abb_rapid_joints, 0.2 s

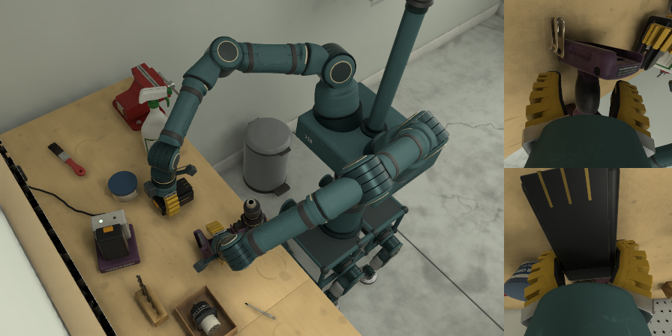R joints 21 64 41 70 -66 65 -148, 702 -179 40, 12 0 -99, -1 100 -1, 63. L joints 3 60 9 68 11 59 -13, 658 37 60, -12 -60 -79, -13 -78 61, 65. Torso joints 222. Camera 998 565 1234, -39 -46 -80, -79 61 3
T_ROB_R: MoveAbsJ [21.1,63.8,41.2,69.6,-66.0,65.0,-147.7], vmax, fine, tool0;
T_ROB_R: g_MoveTo 62.7;
T_ROB_L: MoveAbsJ [3.4,60.1,9.2,68.4,10.8,58.8,-13.0], vmax, fine, tool0;
T_ROB_L: g_MoveTo 64.5;
Set_torso [221.9];

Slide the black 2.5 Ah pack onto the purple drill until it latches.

T_ROB_R: MoveAbsJ [22.3,58.2,40.0,78.8,-71.7,56.0,-136.8], vmax, fine, tool0;
T_ROB_R: g_MoveTo 52.7;
T_ROB_L: MoveAbsJ [2.9,61.9,9.3,69.1,10.9,56.1,-13.2], vmax, fine, tool0;
T_ROB_L: g_MoveTo 63.4;
